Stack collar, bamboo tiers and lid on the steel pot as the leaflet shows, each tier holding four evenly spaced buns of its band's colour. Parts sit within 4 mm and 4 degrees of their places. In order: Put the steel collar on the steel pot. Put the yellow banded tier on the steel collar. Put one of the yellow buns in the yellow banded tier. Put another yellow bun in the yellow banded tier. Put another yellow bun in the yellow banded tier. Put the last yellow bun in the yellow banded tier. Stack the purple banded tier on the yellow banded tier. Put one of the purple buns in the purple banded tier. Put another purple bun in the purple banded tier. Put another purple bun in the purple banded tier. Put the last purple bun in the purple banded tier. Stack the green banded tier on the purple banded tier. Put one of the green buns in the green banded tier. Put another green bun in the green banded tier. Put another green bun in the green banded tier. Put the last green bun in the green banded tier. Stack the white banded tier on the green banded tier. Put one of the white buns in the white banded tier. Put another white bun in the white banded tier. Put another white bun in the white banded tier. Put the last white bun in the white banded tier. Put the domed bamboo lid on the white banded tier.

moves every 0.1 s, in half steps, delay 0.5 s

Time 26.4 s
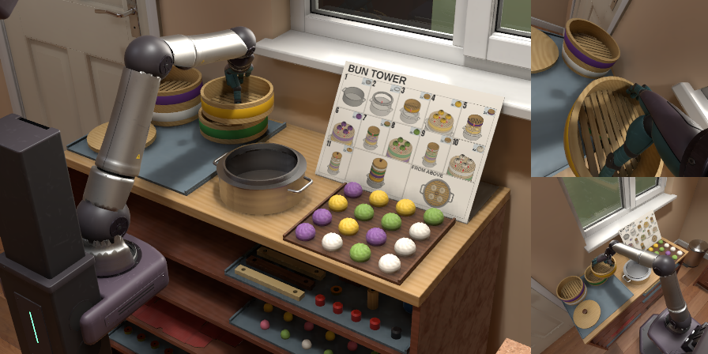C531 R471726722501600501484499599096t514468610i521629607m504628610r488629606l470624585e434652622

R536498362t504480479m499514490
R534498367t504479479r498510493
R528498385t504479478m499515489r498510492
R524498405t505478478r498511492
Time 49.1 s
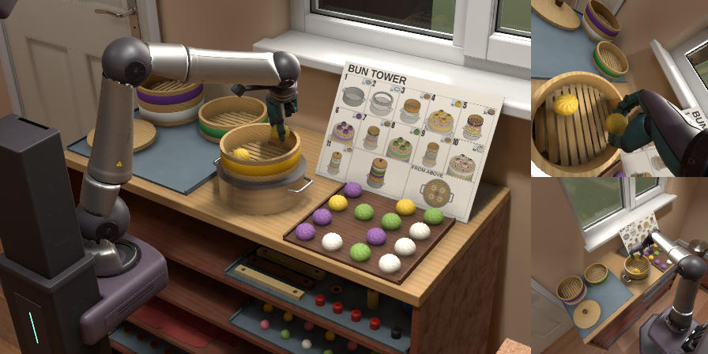C531 R500720666509600501484500599037t515520625i524571625m506572625r490542559l478540554e428644599

R501500497
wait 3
R498522497t501506499m500497500
R496548498
R496564498
R497564499
R499548498
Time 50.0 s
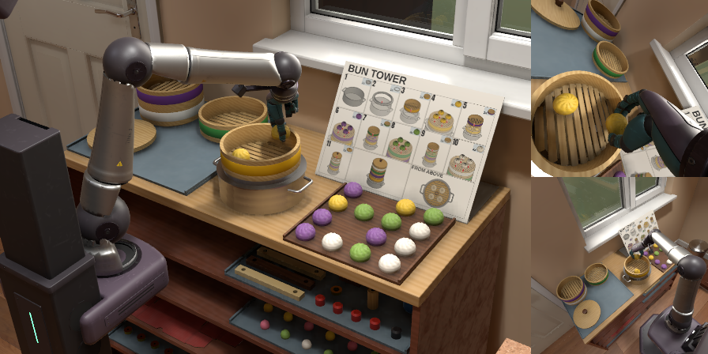C531 R500720666509600501484500599036t515520625i524571625m506571625r490542559l478540554e429645599

R499534498
R499516498
hold
hold
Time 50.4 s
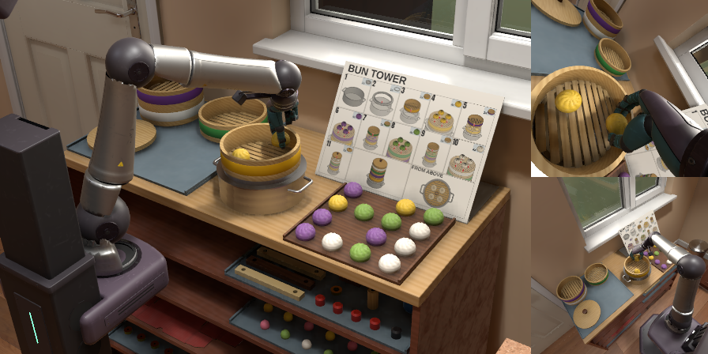C531 R500727665509600501484500599036t515520624i524571625m506571625r490542559l478540554e430645599

hold
Rt500504500
R499496498t500501500i500499500m500499500
R499494498t500499500i500501500m500501500
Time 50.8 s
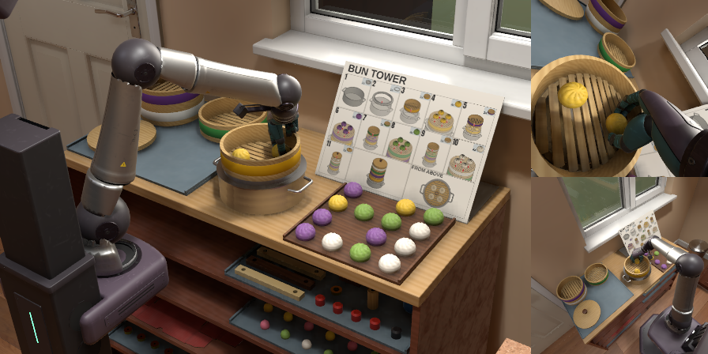C531 R500733665509600501484500599036t515520624i524571625m506571625r490542559l478540554e433646600

R499488498t500497500i500504500m500504500
R499476498t500495500i500506500m500506500
R501460497t500490500i500511500m500512500r500500502l500500502
R507438489500506500500t500492500l500500503
R518424476500512500500i500506500l500500503
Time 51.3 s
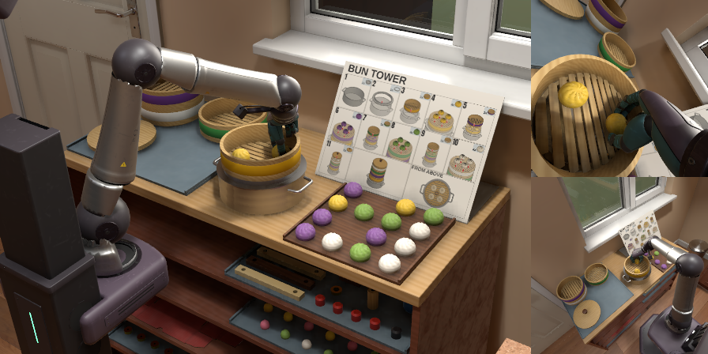C531 R500734666509600501484500599036t515520625i524571625m506571625r490542559l478540554e433646600

R542428460500518500500i500503500r500500502
R564444447500520500500r500500502l500500502
R587480434500522500500r500500502
R597514428500522500500r500500502
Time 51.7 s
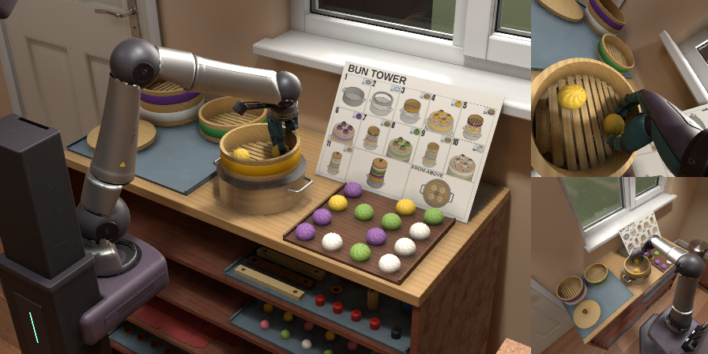C531 R500730665509600501484500599048t515514625i524578625m507578625r490542560l478540554e432645599

R595552429500522500500l501500501
R585582435500522500500
R574602441500522500500r500499501
R564610447500520500500l500499501
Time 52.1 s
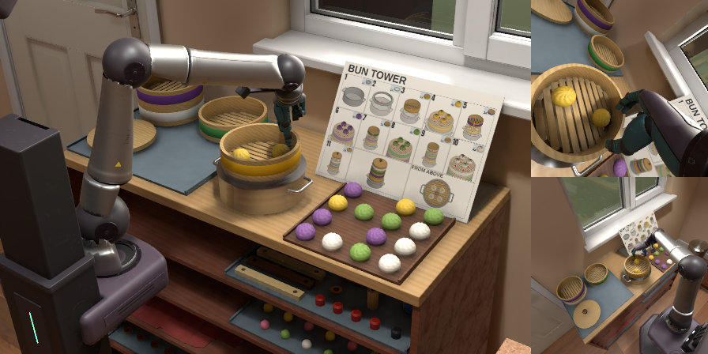C531 R506719660509600501493500600060t515509625i524584625m507584625r490542563l478540557e429645598

R552602454500518500500r500499501
R539586464499516498500r500499501
R524554477l501500500
hold
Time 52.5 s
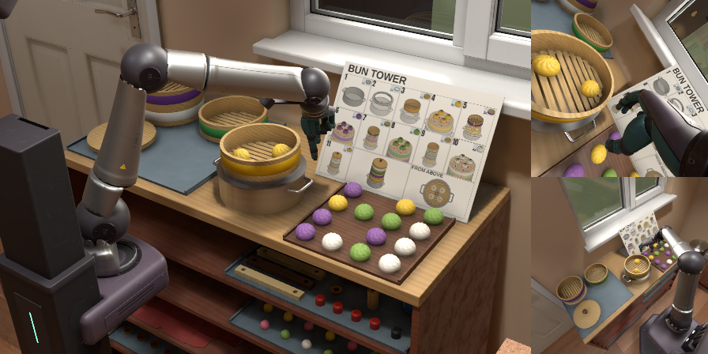C531 R522725649509600500506500600060t515509625i524584625m507584625r490542564l478540559e439648598

hold
hold
hold
hold
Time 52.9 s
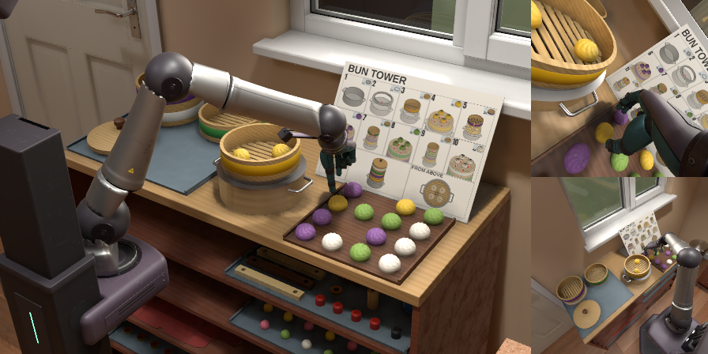C531 R532743641508600499517500599060t515509625i524584625m507584625r490540566l478539560e449653597

hold
hold
R497498502
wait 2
R499498498
hold
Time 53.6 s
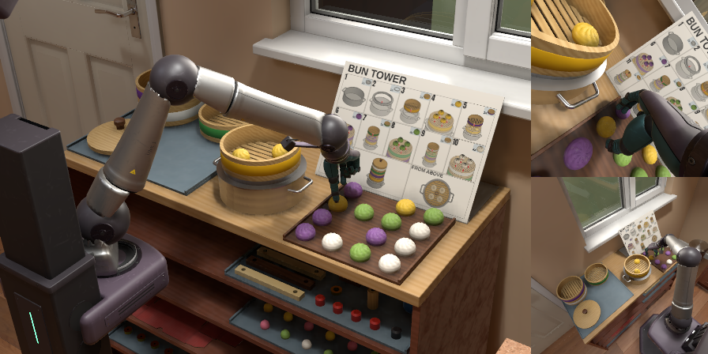C531 R533746639509600498519500598060t515509625i524584625m507584625r490540566l479539559e450654597

R499498498
R498514497t500504500i500495500m500495500
R498542497
R500558496503500501500t500504500i500495500m500495500
R500552496t500504500i500495500m500495500
R498534497t500504500i500495500m500495500
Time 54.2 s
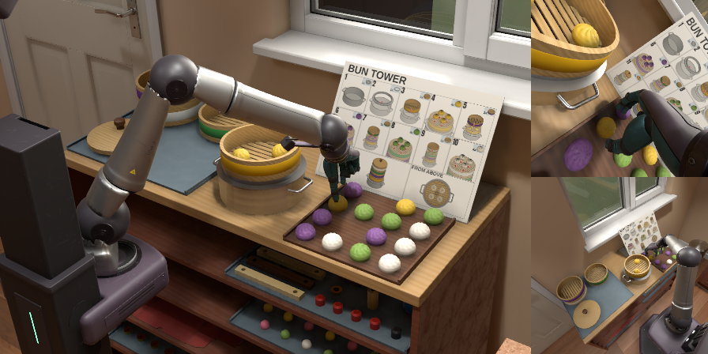C531 R533746640509600498519500598060t515509625i524584625m507584625r490540566l479539559e450654597

Rt500504500i500495500m500495500
Rt500504500i500495500m500495500
Rt500504500i500496500m500495500
Rt500500499i500501500m500499500
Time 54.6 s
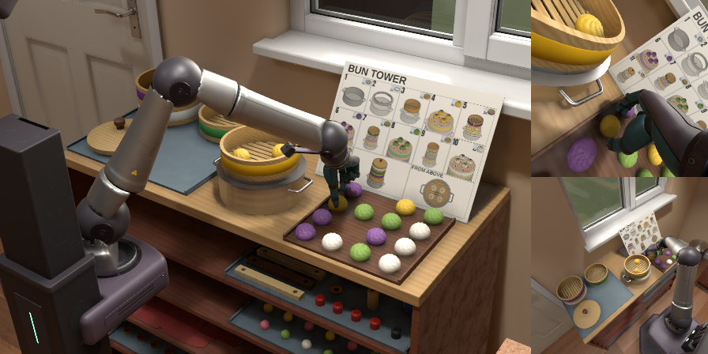C531 R533751639509600498519500598052t515512625i524580625m507580625r490540566l479539559e453655597

R499500498t500505499i500499500m500498499r500500499l500500499
Rt500507499r500500497l500500497
Ri500497500m500497499
R500490500r500500497
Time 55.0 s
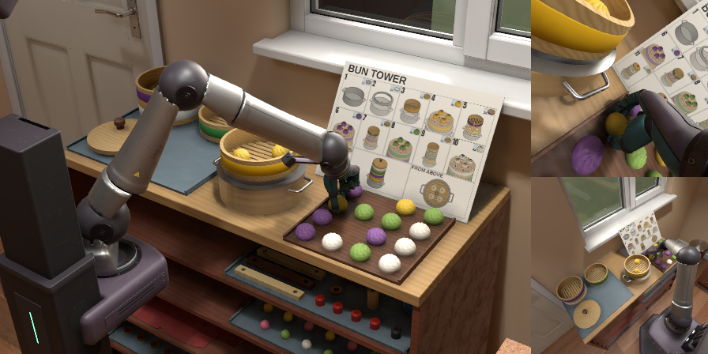C531 R533756639508600499519499598043t515516625i524574625m506574625r490540566l479539559e455657597

R498476501i499497499m500496499r500500497l500500498
R494456501499506498500t500506499i499496499l500501498
R482442501500514500500r500501498l500501498
R471430503500524500500
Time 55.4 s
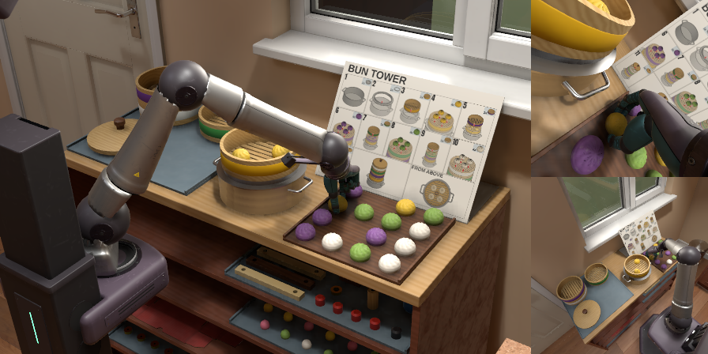C531 R533756639508600499519499598040t515518624i524573625m506573625r490540564l479539558e455657597

R463424503500532500500
R456420504500536500500i500498500r500501499l500500499
R452418505500540500500
R450418506500544500500
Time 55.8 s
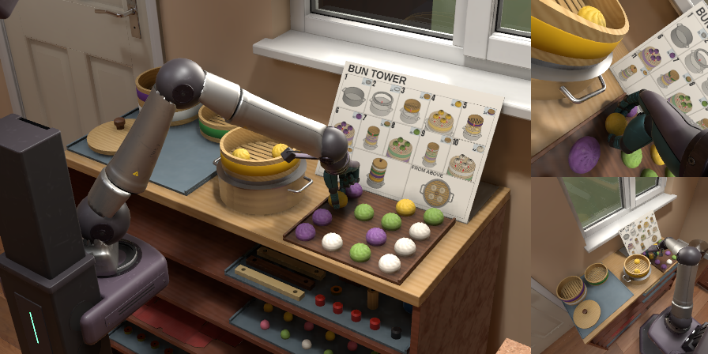C531 R533752639509600499520499598039t515518624i523572625m507572625r490540561l478540555e453656597

R446418506500546500500
R443422510500548500500
R441428511500548500500
R438438513500548500500
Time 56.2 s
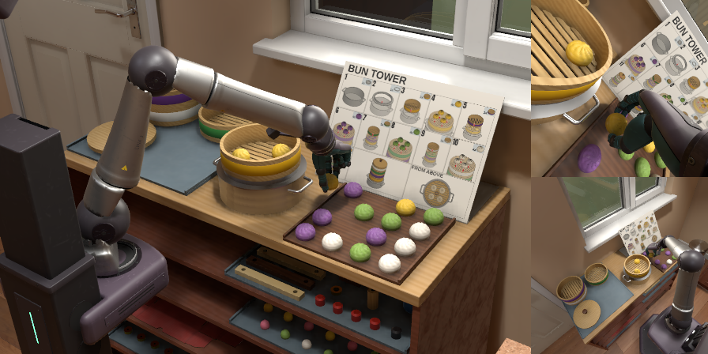C531 R528741640508600497535500594038t515519624i523572625m507572625r490541560l478540554e441649597

R434452517498548501500
R430468522499548503500
R427482526500546500500
R426496529500544500500
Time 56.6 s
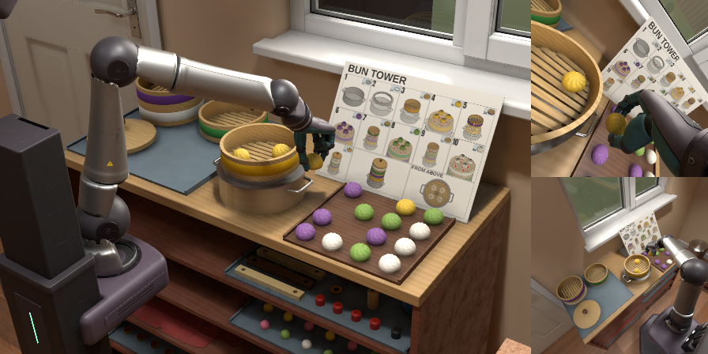C531 R518726641507600495561500579037t515519624i524572625m507572625r490541559l478540554e423643597

R426504529500542500500
R433510527500540500500i500497500m500496500
R441512525500536500500
R455510519500526500500
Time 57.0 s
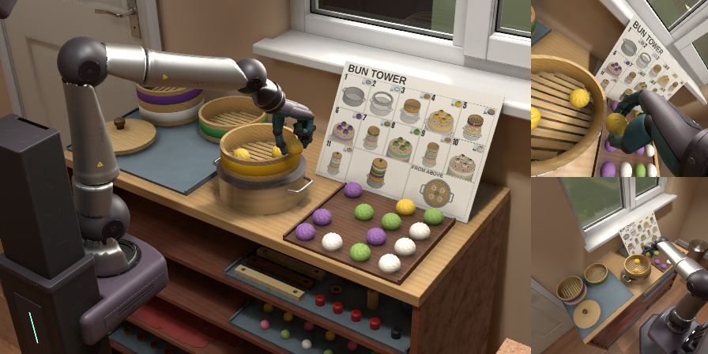C531 R508718644505600493578500562037t515519624i524572625m507572625r490541559l478540554e409641592

R475504512500516500500
hold
R497500499
hold
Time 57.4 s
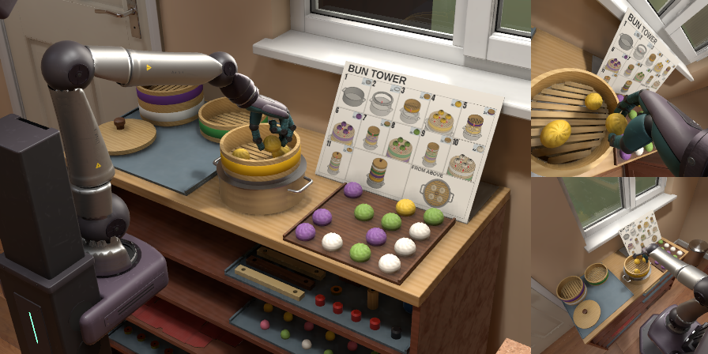C531 R494719649503600492592500538037t515519624i524571625m507571625r490541559l478540554e403641587

hold
hold
hold
R502500499
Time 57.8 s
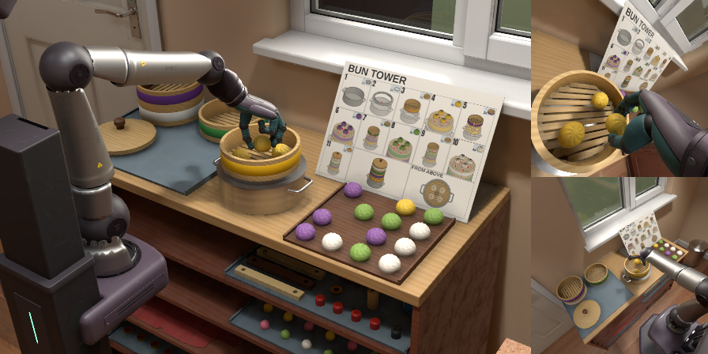C531 R490720651503600491596500530036t515519624i524571626m507571626r490541559l478540554e402641586

R503500498
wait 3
R501524497
R501550497
R501568497
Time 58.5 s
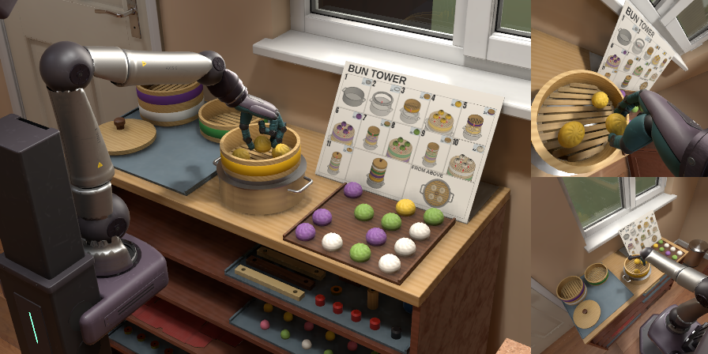C531 R490720651503600491596500530036t515519624i524571626m507571626r490541559l478540554e402641587

R502566499
R500550500
R499534498
R499518498
hold
